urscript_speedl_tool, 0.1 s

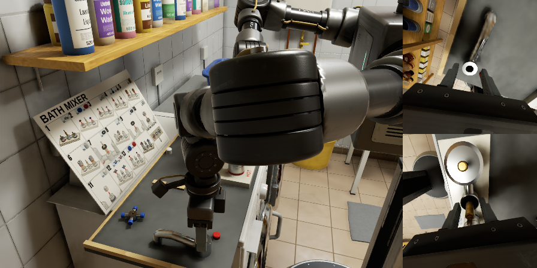R 124 482 822, 0 100 0, -98 0 19, 44. L 0 494 471, 0 100 -1, 11 0 99, 50. Base. Camera 1407, 0 47 88, 100 1 0

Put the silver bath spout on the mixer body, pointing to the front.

speedl(in_tool([0.001, 0.002, -0.004, 0.00, 0.00, 0.00]), a=5) # right
rq_move(154) # right
speedl(in_tool([-0.001, 0.003, 0.056, -0.02, 0.02, 0.00]), a=5) # left
rq_move(138) # left
set_base([0.000, 0.000, 0.00])
